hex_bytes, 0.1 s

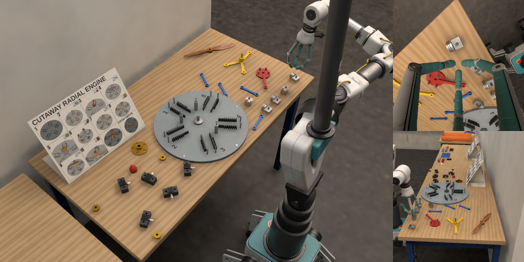R 469 1240 1490, -13 99 -2, -27 -5 -96, 15, tips 0 -14 199, 12 7 200, -12 7 200. Base. Camera 1346, 0 76 65, 100 1 0

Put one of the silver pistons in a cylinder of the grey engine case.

8327D17ED81482A826EA0800800800800800800800800800800800800
